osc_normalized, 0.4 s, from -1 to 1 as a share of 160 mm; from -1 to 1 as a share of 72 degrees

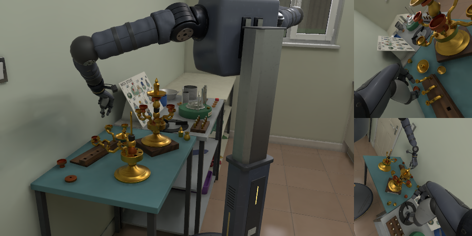R 372 -176 489, 0 0 -100, 28 96 0, 25, tips 15 19 124, 15 74 125, 6 44 74, -10 40 66, -21 40 59. L 495 357 194, 12 13 -98, -56 83 4, 10, tips 15 -30 125, 15 -65 125, 6 -43 74, -10 -40 66, -21 -39 60. Base. Camera -824 814 656, 79 -52 -33, -54 -84 3

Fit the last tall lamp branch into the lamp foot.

[0.000, 0.000, 0.000, 0.000, 0.000, 0.000, 0.50, 0.000, 0.000, 0.000, 0.000, 0.000, 0.000, 0.000, 0.000, 0.000, 0.000, 0.000, 0.000, 0.000, 0.000, 0.000, 0.221, -0.209, -0.292, -0.001, 0.001, -0.014, 0.80, 0.000, 0.000, 0.000, 0.000, 0.000, 0.000, 0.000, 0.000, 0.000, 0.000, 0.000, 0.000, 0.000, 0.000, 0.000, 0.000, 0.000, 0.000]
